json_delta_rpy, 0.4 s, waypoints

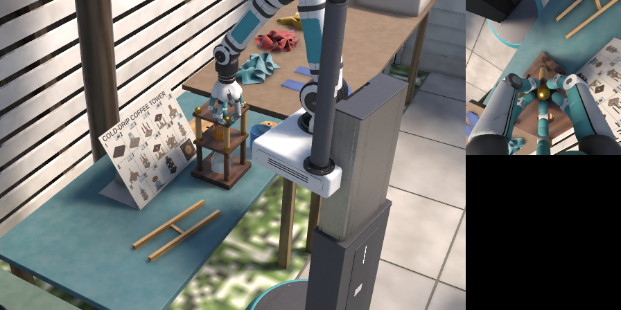R 412 46 301, 0 0 -100, 100 -5 0, 32, tips 0 -24 147, 23 -8 146, 14 19 146, -14 19 146, -23 -8 147. Base. Camera -765 1376 1438, 53 -61 -59, -76 -66 0

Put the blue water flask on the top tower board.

{"arm": {"position": {"x": 0.5, "y": -0.9, "z": 17.2}, "rotation": {"roll": 0.0, "pitch": -0.1, "yaw": 0.0}, "grip": 0.22, "thumb": {"thumb_x": 0.0, "thumb_y": -1.5, "thumb_z": -0.1}, "index": {"index_x": 2.0, "index_y": 0.0, "index_z": 0.0}, "middle": {"middle_x": 1.0, "middle_y": 2.0, "middle_z": 0.0}, "ring": {"ring_x": -1.0, "ring_y": 2.0, "ring_z": 0.0}, "little": {"little_x": -1.4, "little_y": 0.1, "little_z": -0.1}}, "base": {"forward": -0.2, "left": 0.1, "turn_left": 0.0}}
